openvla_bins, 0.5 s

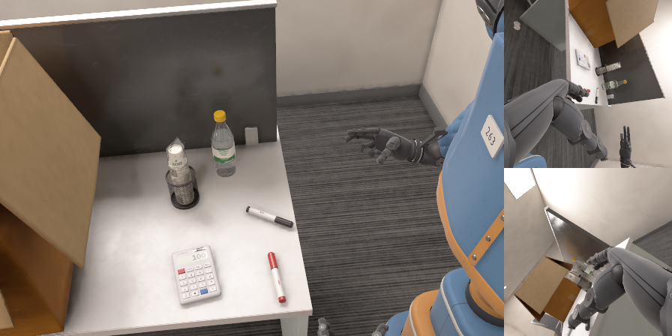R 302 -55 1284, -82 29 -50, -57 -57 59, 96, tips 17 -13 122, 29 106 124, 6 107 125, -13 40 67. L 192 309 923, 28 -75 60, 83 -13 -54, 96, tips 17 13 122, 29 -106 124, 6 -107 125, -18 -107 121. Camera 1004, -5 -72 -70

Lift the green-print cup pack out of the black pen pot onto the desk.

128 138 139 128 128 128 255 128 128 128 128 128 128 128 128 128 128 128 128 129 139 138 128 128 128 255 128 128 128 128 128 128 128 128 128 128 128 128
